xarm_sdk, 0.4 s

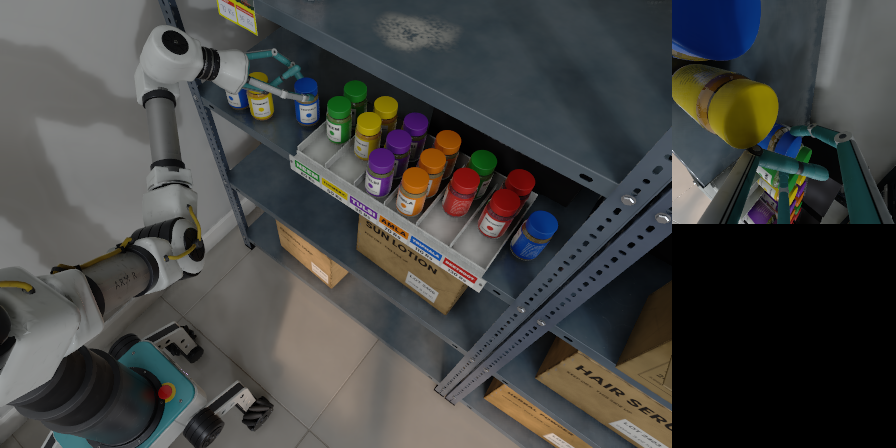R 735 37 878, 74 -37 -56, 37 -48 80, 65, tips 0 54 154, 15 9 200, -40 23 200. Base. Camera 183 -520 1573, 40 33 -85, 63 -77 0
arm.set_servo_cartesian([734.8, 37.0, 878.4, 125.2, -12.3, 54.6])
arm.set_gripper_position(318)
arm.move_thumb(0.0, 53.6, 154.0)
arm.move_index(15.0, 8.5, 199.7)
arm.move_middle(-40.4, 22.9, 200.3)
base.move(0.0, 0.0, 0.0)

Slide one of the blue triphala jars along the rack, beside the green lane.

arm.set_servo_cartesian([734.9, 37.0, 878.3, 125.3, -12.3, 54.7])
arm.set_gripper_position(375)
arm.move_thumb(0.0, 53.7, 153.9)
arm.move_index(19.1, 11.2, 198.0)
arm.move_middle(-51.4, 28.9, 200.3)
base.move(0.1, 0.0, 0.0)
